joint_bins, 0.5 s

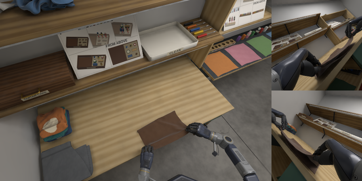R joints -6 -5 22 74 106 -57 -115, 488 -135 56, 63 48 -61, 48 37 79, 0, tips 15 42 125, 22 50 126, 6 50 125, -13 47 122, -27 49 109. L joints 43 -3 -18 72 98 -64 -112, 490 157 53, 62 -48 -62, -49 38 -78, 0, tips 16 -37 125, 22 -50 126, 4 -48 126, -13 -47 122, -27 -49 109. Torso joints 677. Base. Camera 338 322 1063, 50 -22 -84, -42 -91 -1

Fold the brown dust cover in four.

128 129 127 122 133 126 121 0 128 128 128 128 128 128 128 128 128 128 128 128 128 128 128 128 130 128 116 140 124 115 0 128 128 128 128 128 128 128 128 128 128 128 128 128 128 128 128 128 128 128
